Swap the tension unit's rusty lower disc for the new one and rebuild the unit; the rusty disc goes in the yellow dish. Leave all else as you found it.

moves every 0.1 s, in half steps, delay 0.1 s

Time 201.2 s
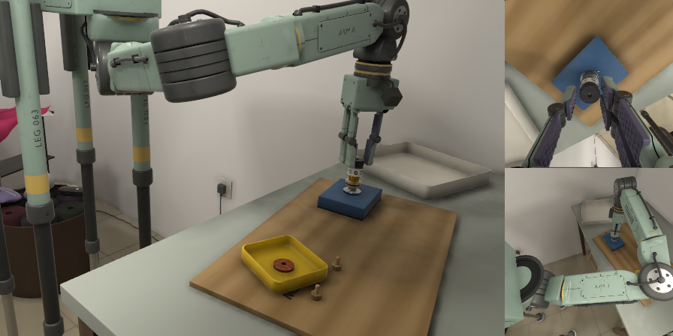C520 R554557436500600500406500466032e481513385

R500498500500390500500e500498500
R500500500500388500500
R500500500500390500500e500500500
R498502500500388500500e496482502
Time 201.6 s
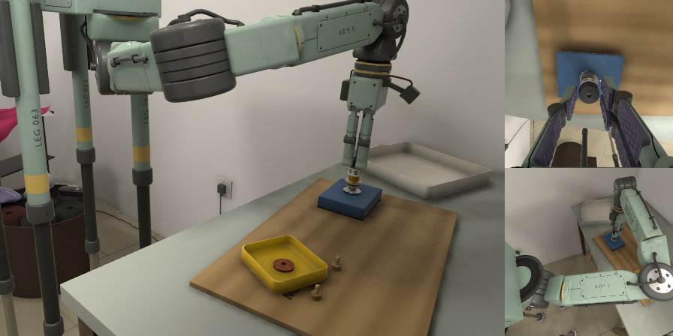C520 R554557436500600500460500408032e481513385

R498500500500388500500
R500500500500396500481e504514500
R500500500500432500500
R500500500500476500500
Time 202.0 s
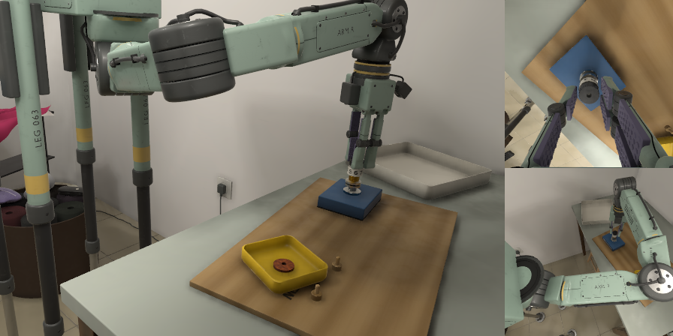C520 R554557436500600500535500406030e481513385

R500500500500536500500
R500500500500586500500e498482502
R502500500500608500500
R502500500500612500500e494474502
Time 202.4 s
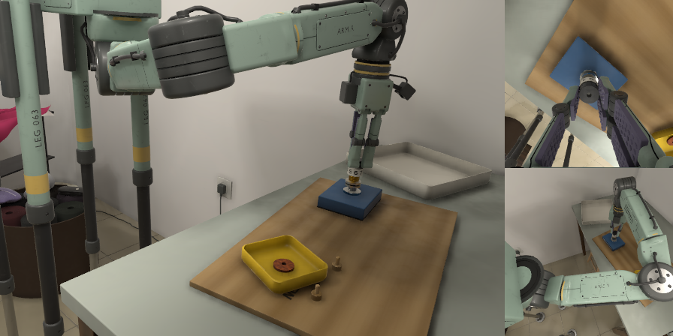C520 R554557436500600500500500400024e481512385

R502500500500612500500
R502500500500612500500e494472504
R502500500500612500500
R502500498500614500500e492472504
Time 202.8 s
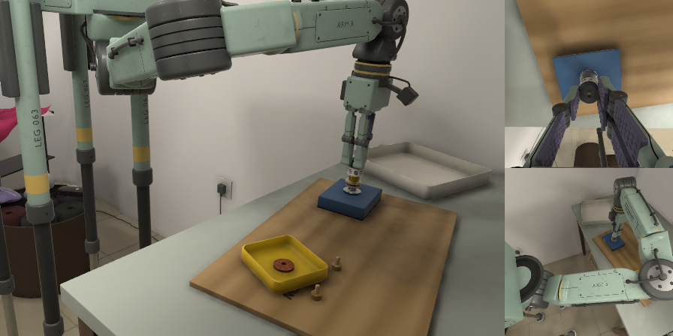C520 R554557436500600500427500432023e480507386

R500500498500612500500
R500500498500612500500e492468506
R500500498500612500500
R500500498500610500500
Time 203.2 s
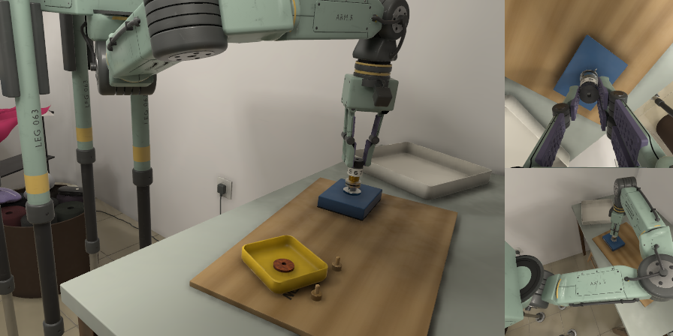C520 R554557436500600500400500507023e478501387

R500500498498614500500e500496502
R500500498498612500500
R500500498500610500500e500500500
R500500498500610500500e500502500
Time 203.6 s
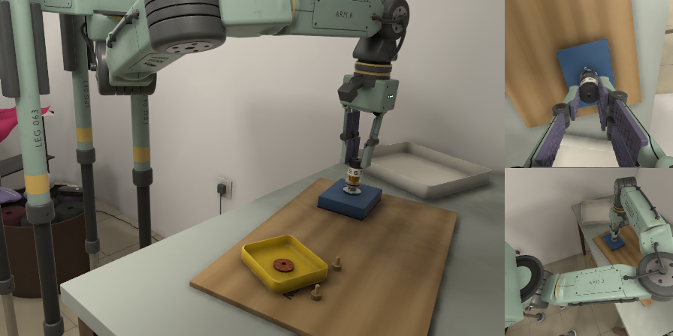C520 R554557436500600500438500578023e478499387

R500500500500614500500
R498500500500612500500e500504498
R498500500500614500500
R498500500500612500500
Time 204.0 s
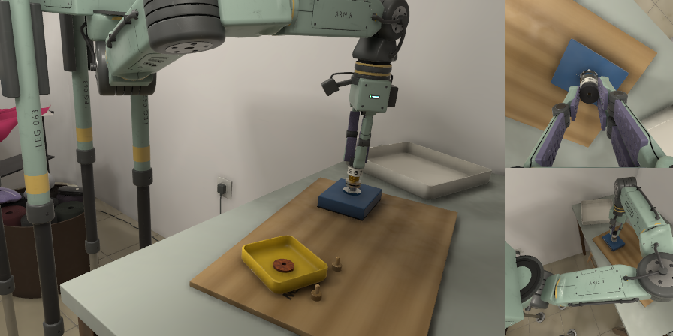C520 R554558436500600500515500599023e478499387

R498500500498612500500e502504500
R498500500500612500500
R498500500500612500500e502504500
R500500500500614500500e502502500
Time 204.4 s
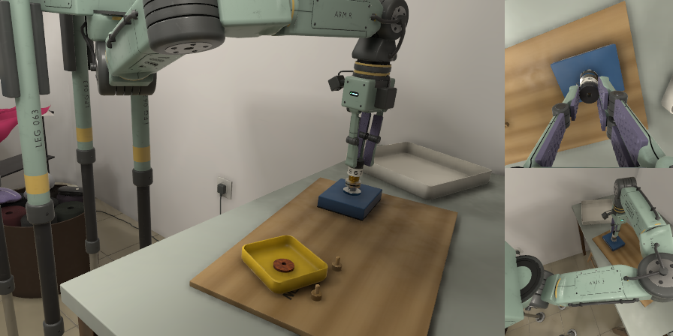C520 R554558436500600500583500556023e477499387

R500500500500614500500
R500500502500614500500e500494502
R500500502500610500500e500500500
R500500502500604500500
